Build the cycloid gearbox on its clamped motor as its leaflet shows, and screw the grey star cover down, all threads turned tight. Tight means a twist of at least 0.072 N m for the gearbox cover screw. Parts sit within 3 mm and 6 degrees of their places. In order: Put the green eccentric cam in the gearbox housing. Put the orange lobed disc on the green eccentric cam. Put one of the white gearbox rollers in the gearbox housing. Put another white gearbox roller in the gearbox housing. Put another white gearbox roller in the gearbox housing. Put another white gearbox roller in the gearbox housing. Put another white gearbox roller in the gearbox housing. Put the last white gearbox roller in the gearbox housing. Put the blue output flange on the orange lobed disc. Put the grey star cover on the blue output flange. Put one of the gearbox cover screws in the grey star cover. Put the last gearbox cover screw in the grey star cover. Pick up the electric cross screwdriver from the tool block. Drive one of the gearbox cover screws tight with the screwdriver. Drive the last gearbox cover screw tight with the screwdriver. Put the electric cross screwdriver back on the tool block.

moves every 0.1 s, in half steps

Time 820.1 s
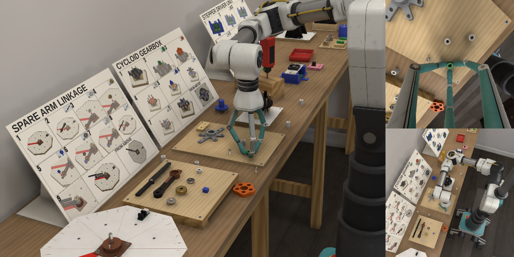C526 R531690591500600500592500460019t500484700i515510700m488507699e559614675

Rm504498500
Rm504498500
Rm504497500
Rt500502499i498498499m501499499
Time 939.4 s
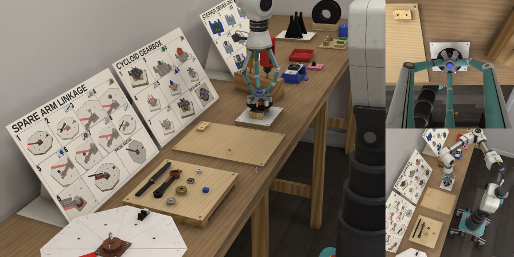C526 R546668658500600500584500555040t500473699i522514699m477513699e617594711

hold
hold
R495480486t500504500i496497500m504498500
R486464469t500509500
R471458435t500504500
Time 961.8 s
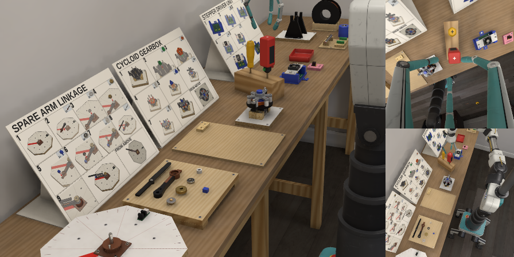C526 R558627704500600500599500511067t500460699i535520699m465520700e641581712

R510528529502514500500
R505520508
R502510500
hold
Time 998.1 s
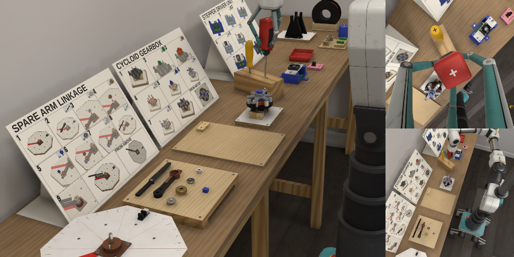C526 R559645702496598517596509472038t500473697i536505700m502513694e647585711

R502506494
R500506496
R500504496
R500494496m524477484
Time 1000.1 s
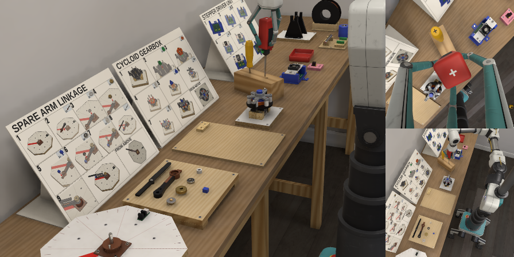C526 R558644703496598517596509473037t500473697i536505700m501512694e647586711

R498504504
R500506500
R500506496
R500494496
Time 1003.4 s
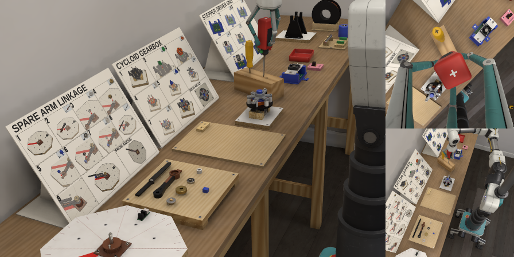C526 R557644703496598518596509473037t500473697i536506700m501512695e646586711

hold
R500494496
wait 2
R502496496
R508498499
R512498499500502500500
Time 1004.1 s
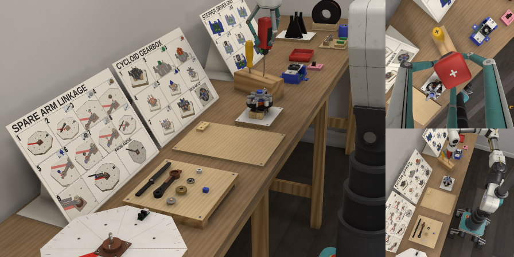C526 R558644703496598518596509473037t500473697i536506700m501512695e646586711

R514500501
R510502499
R504504498500500500500
R502504498
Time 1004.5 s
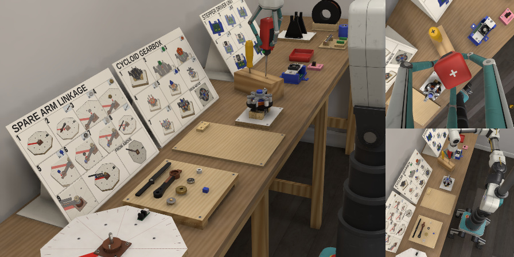C526 R559645704496598517596509472037t500473697i536506700m501512695e648586711

R500504498
R500496496
hold
hold
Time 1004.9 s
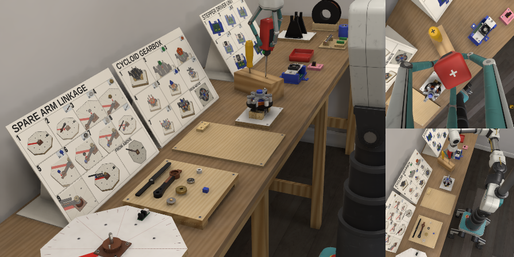C526 R559645704496598517596509472037t500473697i536506700m501512695e648586711

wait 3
R502494496
R502490496
R502484498
hold
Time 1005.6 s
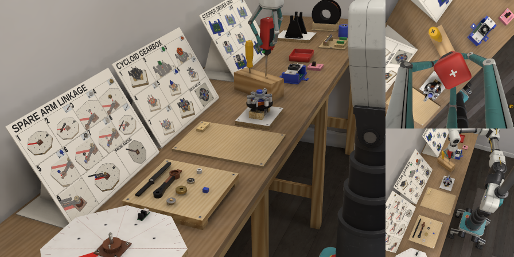C526 R560644704496598517596509472037t500473697i536506700m501512695e648586711

R500488496
hold
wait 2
R500496494
R499498490
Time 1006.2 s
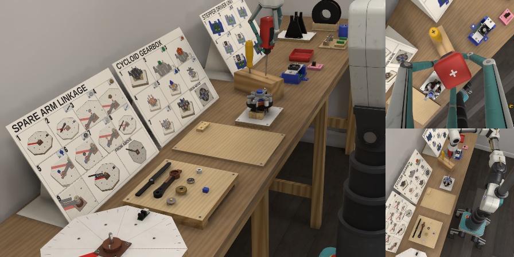C526 R559644703496598517596509472037t500473697i536506700m501512695e647586711

R499500486
R499500484502498500500
R499502486
R501502490
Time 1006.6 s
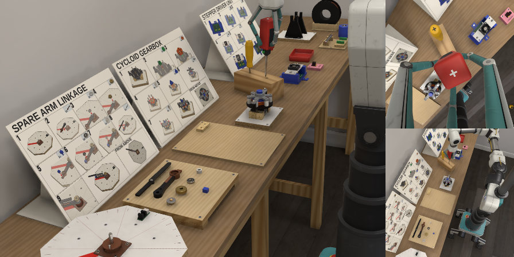C526 R559644702496598518596509473037t500473697i536506700m501512695e647586711

R500504494
R500504496500500500500
R500506496
R500496496
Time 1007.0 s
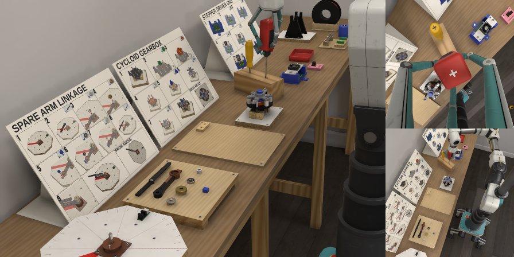C526 R559645701496598518596509473037t500473697i536506700m501512694e647586711

hold
hold
hold
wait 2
R502490496
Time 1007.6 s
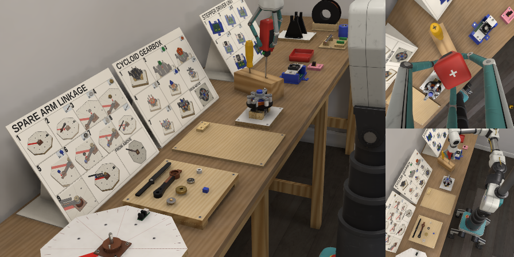C526 R559645701496598518596509473037t500473697i536505700m501512695e647586711

R502484496
hold
R500488496
hold
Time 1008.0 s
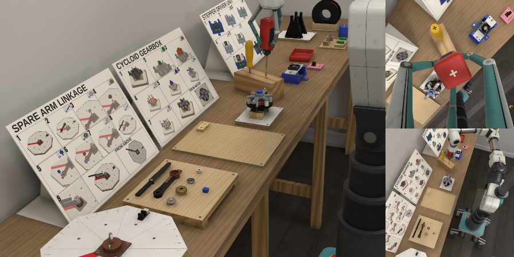C526 R559644701496598518596509473037t500473697i536506700m501512695e647586711

Rt499534488i445472473m523479486
hold
hold
R500494500
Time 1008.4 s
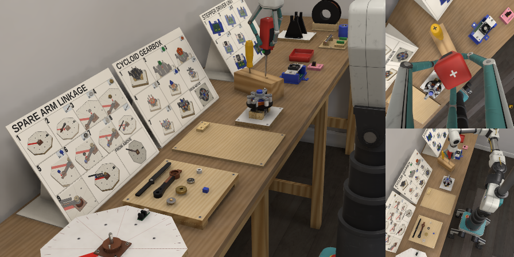C526 R559644701496598518596509473037t500473697i536506700m501512695e647586711

R498496504
R497498508
R497498510
R495498510
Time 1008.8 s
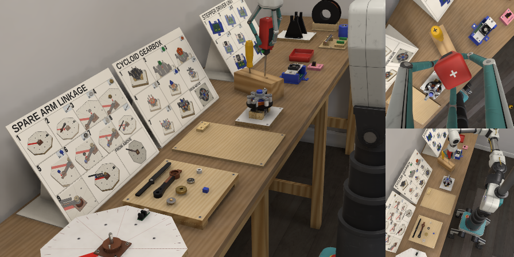C526 R559644703496598518596509473037t500473697i536506700m501512695e646586711

R495498510
R495498510
R498500506
R500502502
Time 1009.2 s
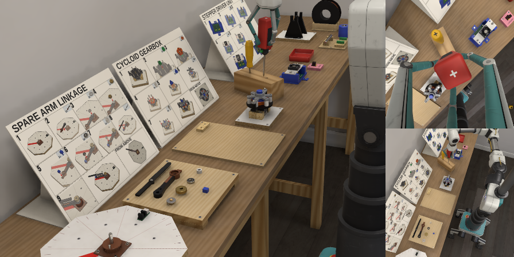C526 R558644705496598517596509473037t500473697i536506700m501512695e646586711

R500504498
R500504498
R500504496
R500494496
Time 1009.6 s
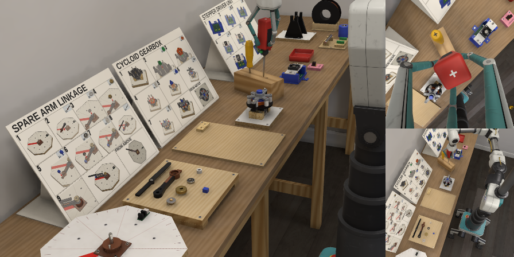C526 R558645705496598518596509473037t500473697i536505700m501512695e646586711

hold
hold
hold
hold
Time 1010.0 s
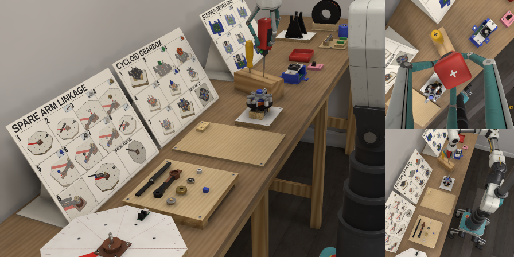C526 R558645705496598518596509473037t500473697i536505700m501512695e646586711

hold
R502490498
R502484498
hold
R500488496
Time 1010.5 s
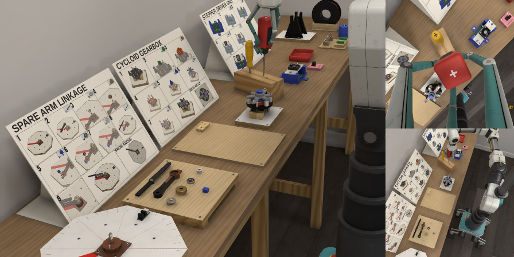C526 R558644705496598518596509473037t500473697i536505700m501512695e646586711

hold
hold
hold
R503496492498500498500
R505496488498500496500
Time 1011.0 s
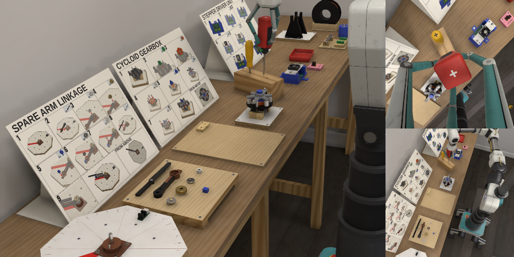C526 R558644705496598517596508473037t500473697i536505700m501512695e646586711

R507496487496500494500
R507496487496500494500
R505494488
hold
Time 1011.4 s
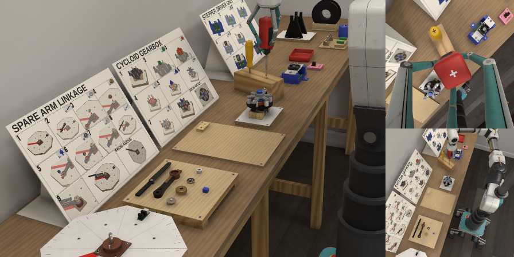C526 R559644703499599515596505473037t500473697i536505700m501512695e645586711

hold
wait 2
R502498496
R502502496
R502506496
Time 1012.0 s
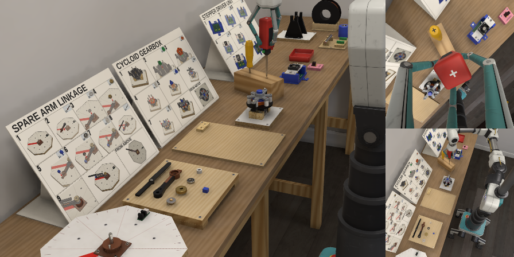C526 R559644703500599515596505473037t500473697i536505700m501512695e645586711

R500506496
R500508498
R500508498
hold
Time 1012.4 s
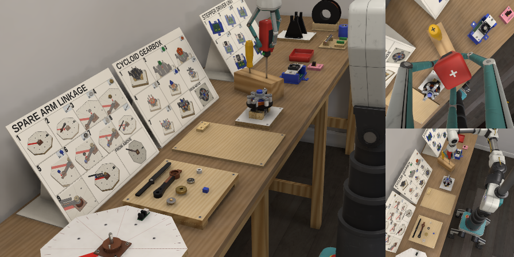C526 R559646703499599515596505473037t500473697i536505700m501512695e645587711

hold
R500498496
hold
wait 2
R502508496
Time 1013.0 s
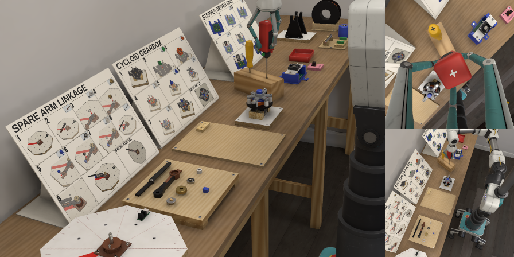C526 R559647703499599515596505473038t500473697i536505700m501512695e645587711

R502522496
R502538496
R502550496
R502558500t500533489i439483476m521473483
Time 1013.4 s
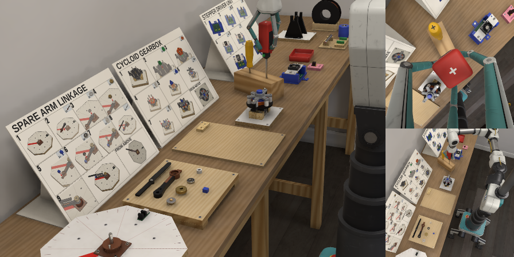C526 R559649702498599516596506473042t500476695i542500698m509513692e645588711

R504564502
R500542502
R500514496
R500506494i442477476m524475482
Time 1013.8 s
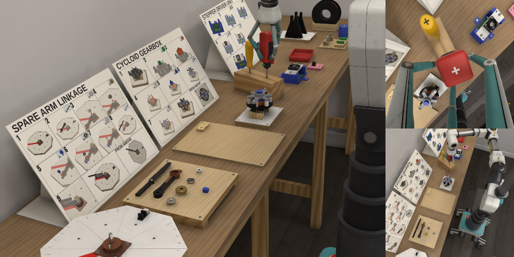C526 R559658703500599515596504472034t500476696i535509700m501511693e646590711

Ri445475476m526476481
Ri446473476m528476481
hold
Ri446473476m527477482
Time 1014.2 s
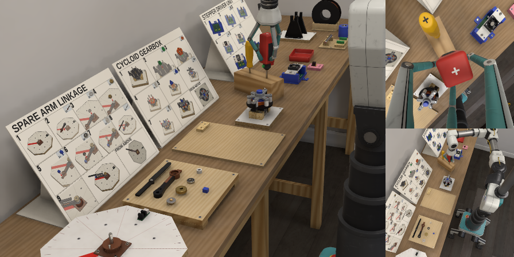C526 R559659703500599515596504472035t500476696i536508700m502511693e646590711

hold
R500496496
R500500496i445474476m526478482
R500502496
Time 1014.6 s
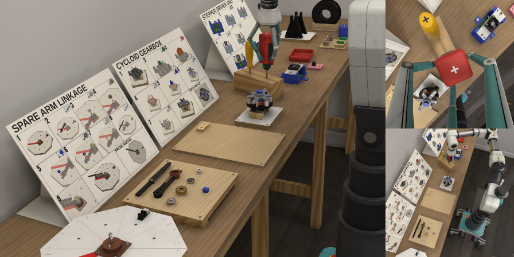C526 R559659703500599515596504473036t500476696i537506699m503511693e646590711

R500506496
R500506498i444474476m525479483
R498508498
R500496496
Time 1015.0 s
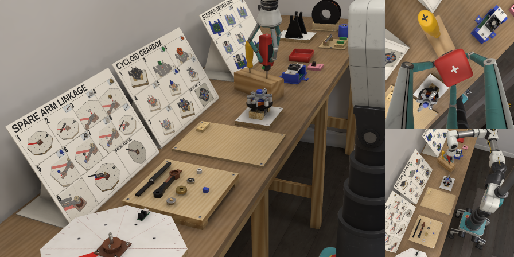C526 R559660703500599515596504473036t500476696i538506699m503511693e646590711

R500494498
hold
Rt499531489i445473476m525480483
hold
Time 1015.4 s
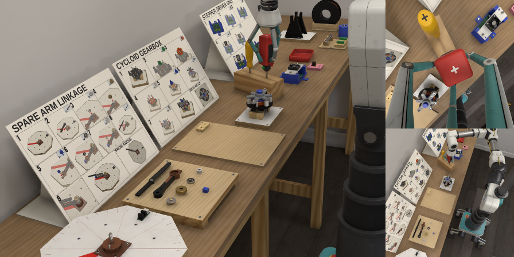C526 R559660703500599515596504473036t500476696i538506699m503511693e646590711

hold
Rt499528491i450475480m523482485
Rt500513496i476488494m511492494
Rt500499500i500501500m499500500
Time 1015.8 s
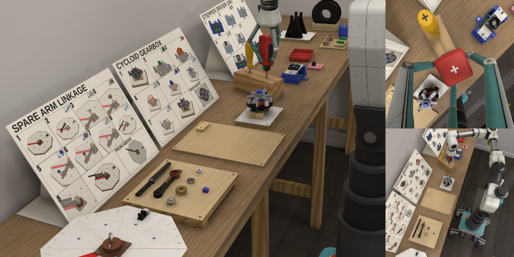C526 R559660703500599515596504473037t500476696i539505700m504511693e646590711

Ri500501500m498500500
R500496496t500498500i500501500m498500500
Rt500499500i501500500m498500500
Rt500497500i502501500m497501500
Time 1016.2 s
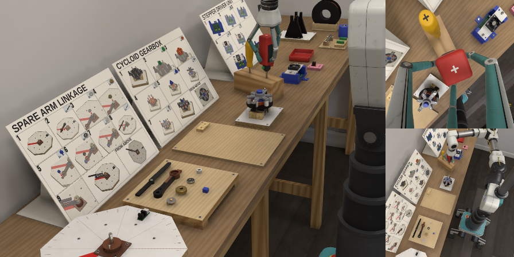C526 R559660703499599515596505473041t500473697i541508700m501513693e646590711

Rt500487502i504509500m480505504
Rt500478502i506515499m467510505
Rt500479502i508517500m464512505
Rt500489501i504510500m475508503
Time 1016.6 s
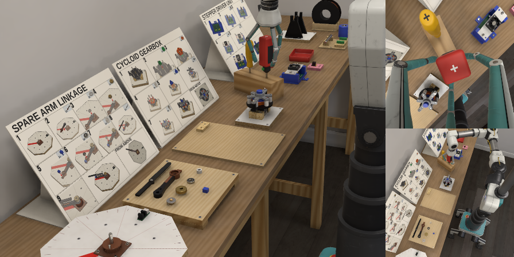C526 R559660703499599515596505473077t500452699i546522699m471521698e646590711

Rt500498501i500504500m487504501
Ri496500500
Ri496499500m498500500
Ri496499500
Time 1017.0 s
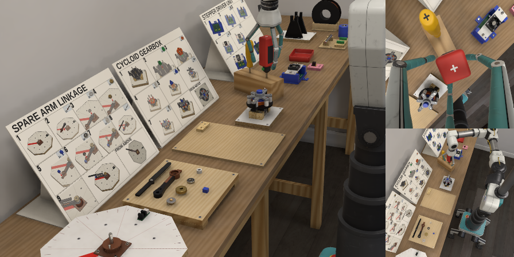C526 R559660703499599515596505473087t500450700i545525700m458525700e646590711

Rm499500500
hold
hold
R500484506498498500500
R499466514496498500500
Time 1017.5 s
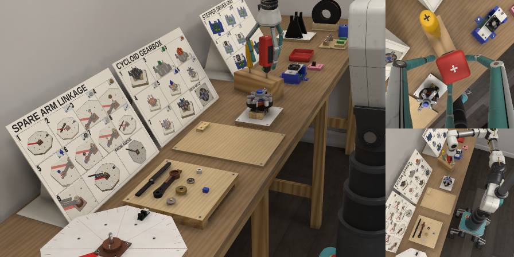C526 R559659703499599515596504473086t500450700i543525700m458525700e646590711

R498442522492500499500
R498422524488500499500
R496402520484500501500
R499388516482500501500
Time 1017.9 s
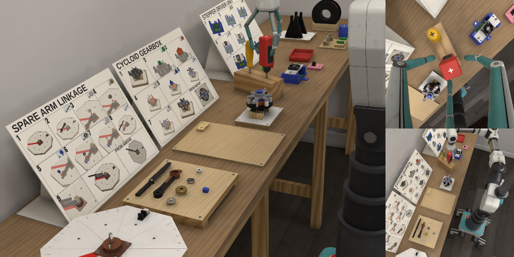C526 R558646707499600507596503473086t500450700i543525700m457525700e646588711

R499382508484500501500
R500388504488500499500
R500404500492500499500
R500426498
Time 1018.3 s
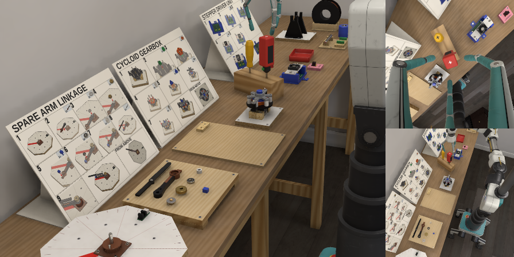C526 R558629708499600500596501473086t500450700i543525700m457525700e643585712

R500452496
hold
hold
hold
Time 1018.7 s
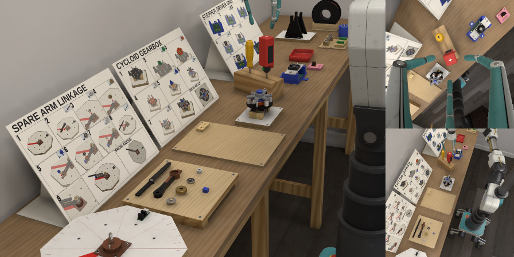C526 R558625708499600500596501473086t500450700i543525700m457525700e642584712

hold
hold
hold
hold
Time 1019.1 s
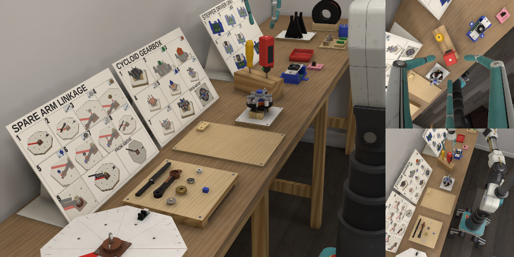C526 R558625708499600500596501473086t500450700i543525700m457525700e642584712

hold
hold
hold
hold
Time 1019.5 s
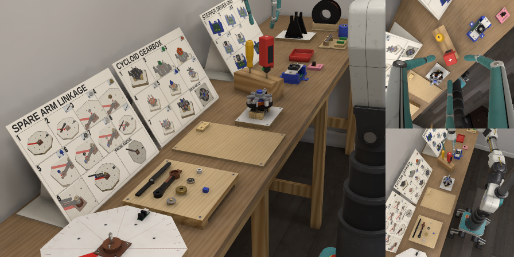C526 R558625708499600500596501473086t500450700i543525700m457525700e642584712

done
